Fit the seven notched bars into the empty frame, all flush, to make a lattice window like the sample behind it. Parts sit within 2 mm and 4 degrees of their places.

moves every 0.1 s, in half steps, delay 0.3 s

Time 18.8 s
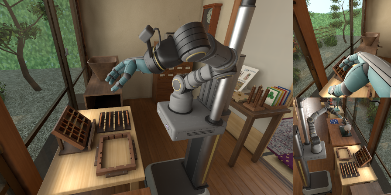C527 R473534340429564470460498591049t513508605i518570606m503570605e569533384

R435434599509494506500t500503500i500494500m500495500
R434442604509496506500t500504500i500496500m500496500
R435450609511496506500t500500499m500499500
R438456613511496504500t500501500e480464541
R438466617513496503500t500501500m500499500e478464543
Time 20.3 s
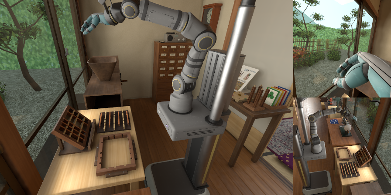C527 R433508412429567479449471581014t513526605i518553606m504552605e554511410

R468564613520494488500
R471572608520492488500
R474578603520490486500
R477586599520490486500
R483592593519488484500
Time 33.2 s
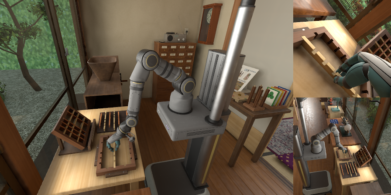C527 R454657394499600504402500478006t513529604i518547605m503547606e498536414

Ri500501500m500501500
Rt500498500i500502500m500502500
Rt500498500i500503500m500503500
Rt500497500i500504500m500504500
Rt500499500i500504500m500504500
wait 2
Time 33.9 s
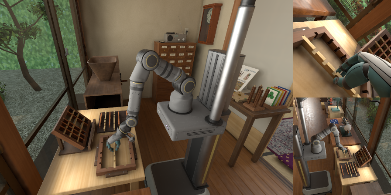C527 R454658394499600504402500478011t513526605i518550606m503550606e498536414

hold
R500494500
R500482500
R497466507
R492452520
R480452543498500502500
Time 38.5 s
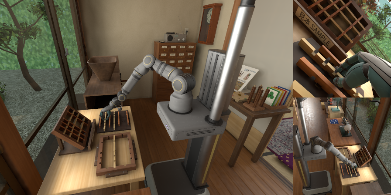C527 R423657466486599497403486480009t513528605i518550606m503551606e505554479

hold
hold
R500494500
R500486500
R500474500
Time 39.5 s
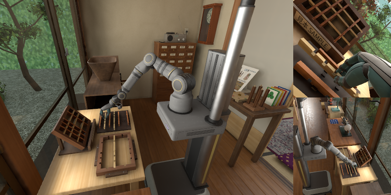C527 R423652466486599497403486480006t512530604i518548605m503548605e506550479

hold
hold
R500490492
R504482481
R514478450502500498500
R523482422
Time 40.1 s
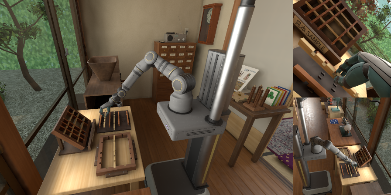C527 R423649466486599497403486480006t512530604i518548605m503548605e507549479

R530486396501500496500
R533492385501502496500
R536496378503500495500
R538498376503500495500
R538498376503500493500
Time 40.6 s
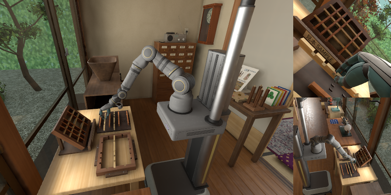C527 R429645448488599498403488481006t512530604i518548605m503548605e501536462

R538500376503500493500
R538500376503500493500
R538500376503500495500
R536500376503500495500
R536506378503500495500
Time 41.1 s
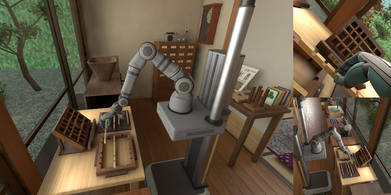C527 R437645420492600500402493480006t512530604i518548605m503548605e499530437

R533514391
R527522413501500496500
R517528445
R507528474
R503520493
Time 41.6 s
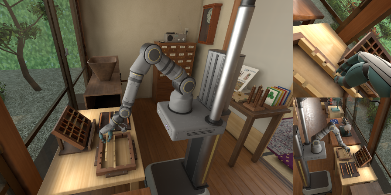C527 R444647397495600502402496480006t512530604i518548605m503548605e502529418

hold
hold
hold
hold
hold
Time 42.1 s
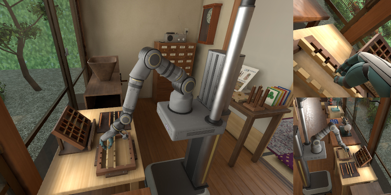C527 R446651391496600502402497480006t512530604i518548605m503548605e501533411

R498498502
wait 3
R498500502500500502500
R498502502
R500504502
R500506502
R500506502
R500506500
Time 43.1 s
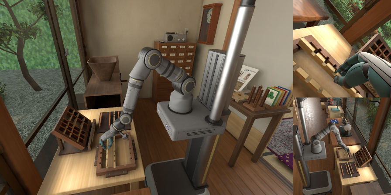C527 R446651392495600502402496480006t512530604i518548605m503548605e501533412

R500506500498500498500
R500506500496500499500
hold
hold
hold
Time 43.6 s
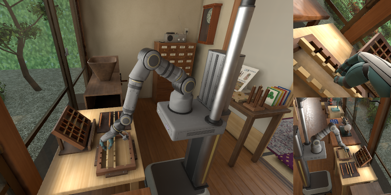C527 R446653392496600501402496480006t512530604i518548605m503548605e500535412

R502500502
R502502502500502500500
R502504502
hold
hold
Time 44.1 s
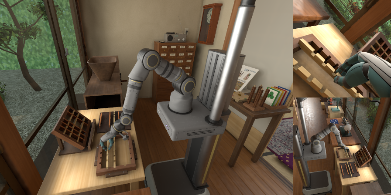C527 R446653392496600500402496481006t512530604i518548605m503548605e499535413

hold
R498504502
R496510503500498500500
R496514501
R498516500
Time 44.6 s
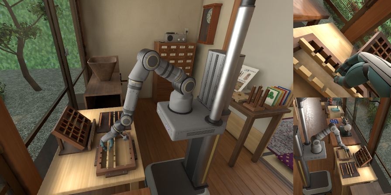C527 R446654392496600500402496481006t512530604i518548605m503548605e499535412

R500514500
R500512502t501502500
R498508502m500499500
hold
hold
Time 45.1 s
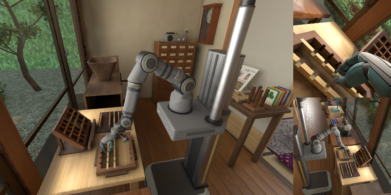C527 R446657392496600501402496480006t513529604i518548605m503548605e497538412

R500500500
hold
Rt500502499
Rt500501500i500499500
Rt500499500i500501500m500501500
Rt500498500i500502500m500502500
Rt500498500i500503500m500503500
Rt500497500i500503500m500503500
Ri500503500m500503500
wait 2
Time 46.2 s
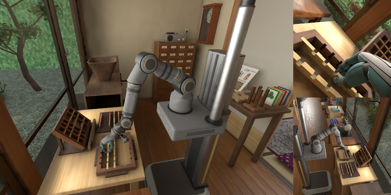C527 R446658392496600500402496480009t513528605i518549605m503550605e497538412

hold
R500498502
R500488502t500501500
R498476502
R498460511
R497450527
R496454558
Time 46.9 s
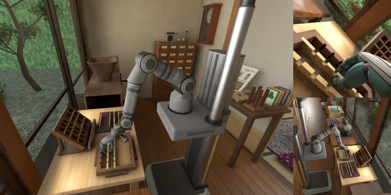C527 R446657392496600500402496480014t513526605i518552605m503552605e498537412

R492464588498500502500
R490480610499500504500
R490490619499500504500
R491496622499500504500
R491500622497500505500
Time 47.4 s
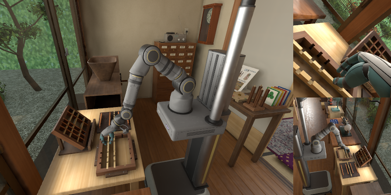C527 R445648400495600500402495480013t513526605i518552605m503552605e500530420

R491500624
R491500624499500504500
R491500624499500504500e517512601
R491500622499500506500
R491502622
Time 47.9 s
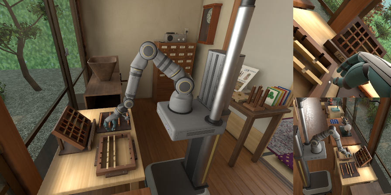C527 R443647427491600499402491481013t513526605i518552605m503552605e499529441

R490504620499500504500
R492512608499500504500
R492518589
R495524556
R498522529
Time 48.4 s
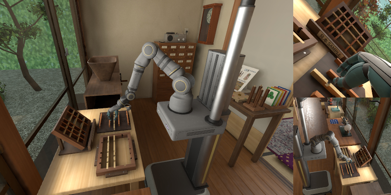C527 R441647455488599498403488481013t513526605i518552605m503552605e504533462

R500516508
hold
hold
hold
hold
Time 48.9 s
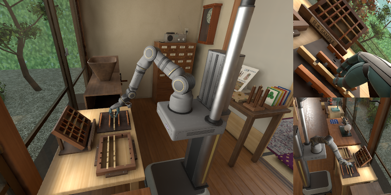C527 R440652468487599498403486481013t513526605i518552605m503552605e506539471

hold
hold
R500500498
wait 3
R500510500
R500520502
R500526502
R498522500
R500514500
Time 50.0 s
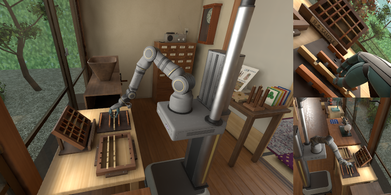C527 R440652467487599498403486481013t513526605i518552605m503552605e506540471

hold
hold
hold
Rt500504500i500498500m500497500
Rt500507500i500495500m500495500
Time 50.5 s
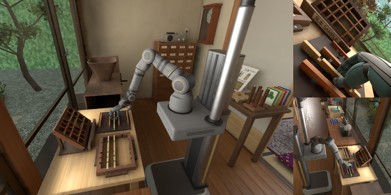C527 R440657467487599498403486481013t513526605i518552605m503552605e504543472

Rm500495500
Rt500507500i500495500m500495500
Rt500503499i499499500m500499500
hold
Rm500500499
R500494500i500499499
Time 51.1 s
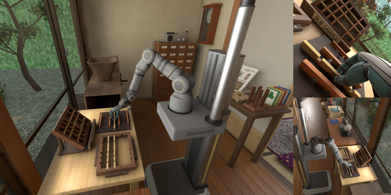C527 R440657467486599498403486481005t513531606i518548606m503548606e504543472

R500488500
R500476498
R500468498
R498464500
R498470500
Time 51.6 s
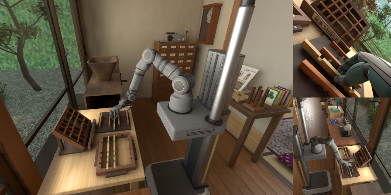C527 R440656468487599498403486481006t513531605i518549605m503549606e504542472

R500482500
R500492500
hold
hold
R503490493500502500500
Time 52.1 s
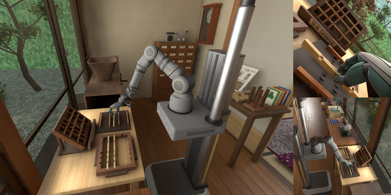C527 R440649467486599498403486481006t513531605i518549605m503549606e507537471

R506482480498506500500
R514478458500524500500
R520480441500546498500
R523486432502568498500
R524492436502582498500
